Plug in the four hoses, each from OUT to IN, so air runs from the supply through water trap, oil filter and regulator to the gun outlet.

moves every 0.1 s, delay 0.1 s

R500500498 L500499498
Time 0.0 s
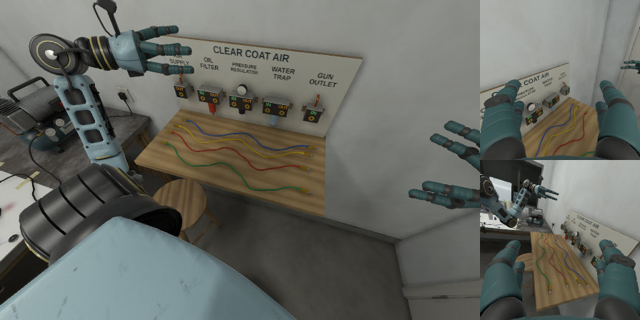C551 R582559299422508563559473576112t519434631i519566631m481566631r481434631e589601217 L463538365592507539539504408112t519566631i519434631m481434631r481566631e421600307 E538551

B501502504
B505508516
R499499500 B510516532
B515524547
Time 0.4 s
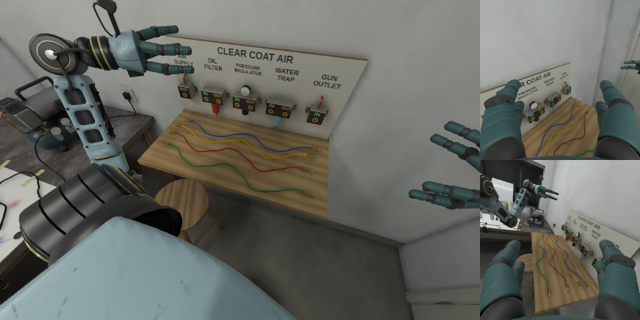C551 R582559300422508563559473576112t519434631i519566631m481566631r481434631e588602216 L463537365592507539539504408112t519566631i519434631m481434631r481566631e421601309 E538551

B518531559
B520535567
B521537571
B521537571
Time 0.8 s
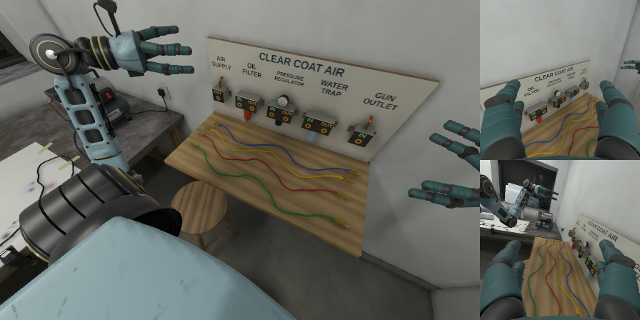C551 R582559300422508562559474577112t519434631i519566631m481566631r481434631e589601212 L463538365592507539539503408112t519566631i519434631m481434631r481566631e423600306 E538551

B519535568
B517531560
B514526549
B511518535
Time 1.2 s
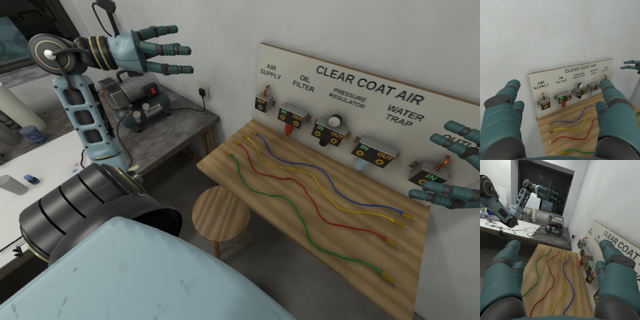C551 R582559299422509562559474577112t519434631i519566631m481566631r481434631e590601212 L463538365592507539539503408112t519566631i519434631m481434631r481566631e423600306 E538551

B506509519
hold
hold
hold
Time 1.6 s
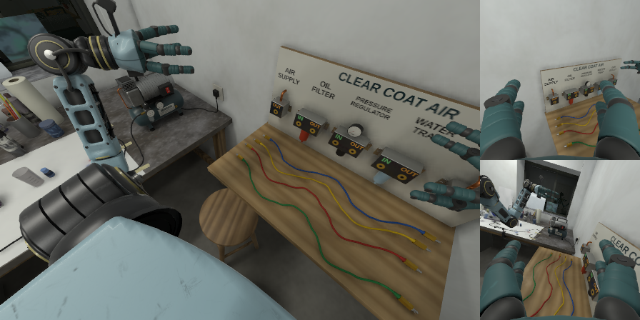C551 R583559299422509563559474576112t519434631i519566631m481566631r481434631e589601216 L463538364592507539539504408112t519566631i519434631m481434631r481566631e421600306 E538551

hold
R498500502
hold
hold
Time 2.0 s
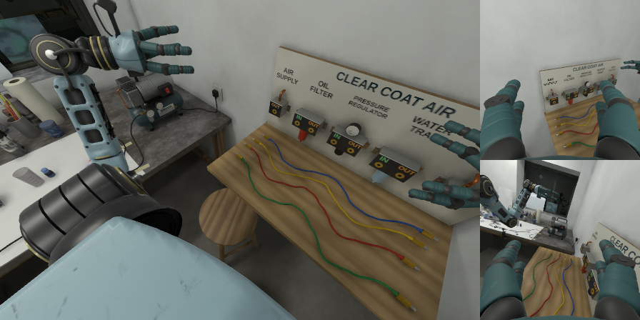C551 R582559300422509563559474576112t519434631i519566631m481566631r481434631e589601217 L463538365592507539539503408112t519566631i519434631m481434631r481566631e421600307 E538551

hold
E498500
E481497
E452492
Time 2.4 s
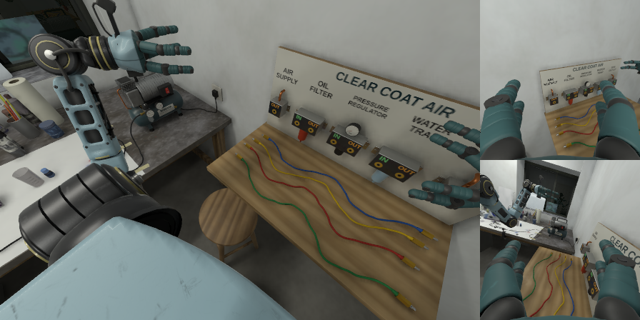C551 R582559300422508562558474577112t519434631i519566631m481566631r481434631e589601217 L462538365591507540540504408112t519566631i519434631m481434631r481566631e420600307 E538551

E419486
E397482
E393481
E409484
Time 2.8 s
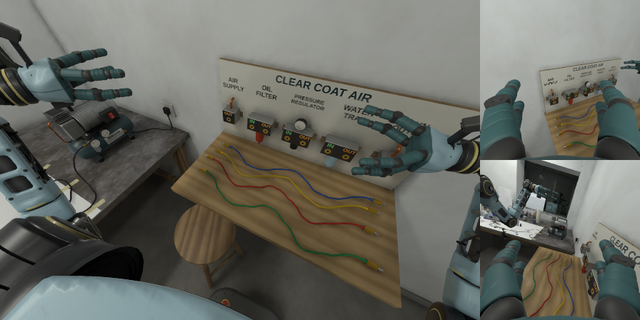C548 R556560323406508534530474592112t519434631i519566631m481566631r481434631e589602247 L421539346574507567567504426112t519566631i519434631m481434631r481566631e401601277 E519548

E441489
hold
hold
hold
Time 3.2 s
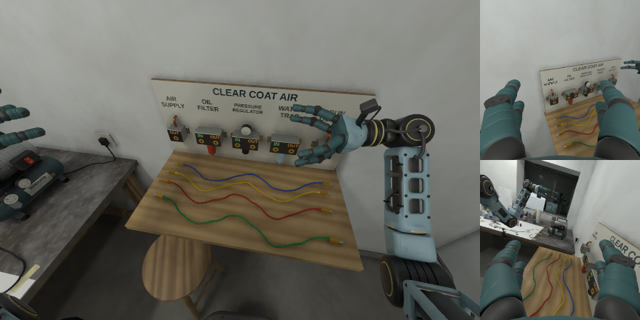C545 R531561335401508509506474596112t519434631i519566631m481566631r481434631e582603270 L395540322554507584584504446112t519566631i519434631m481434631r481566631e392602251 E504545

hold
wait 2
R507503499495509497500t500506500i500494500m500494500r500506500 L506503503499498500500t500494500i500506500m500506500r500494500
R514506500490519495500t500512500i500488500m500488500r500512500 L511507507497496500500t500488500i500512500m500512500r500488500
R520508500486526493500t500511500i500489500m500489500r500511500 L517511511495494501500t500488500i500512500m500512500r500488500
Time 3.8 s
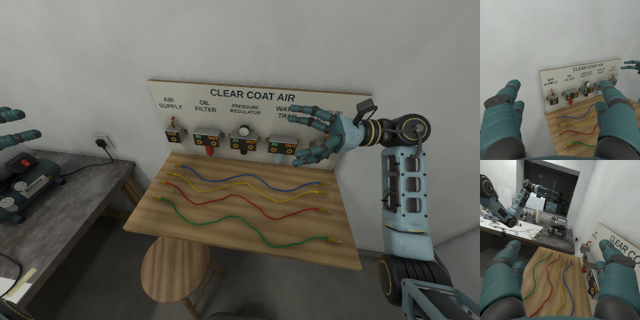C545 R530561335401509510507475597112t519436631i519564631m481564631r481436631e583604269 L394540322553507584584503447112t519564631i519435631m481435631r481565631e392602250 E504545

R522508500485528493500t500511500i500489500m500489500r500511500 L521513513494492501500t500489500i500511500m500511500r500489500
R522509501485529493500t500511500i500489500m500489500r500511500 L525516518493490501500t500489500i500511500m500511500r500489500
R521509502486529494500t500511500i500489500m500489500r500511500e516502477 L527520522492488500500t500489500i500511500m500511500r500489500
R521510502487529494500t500511500i500490500m500490500r500510500e513501479 L530523525491485500500t500489500i500511500m500511500r500489500
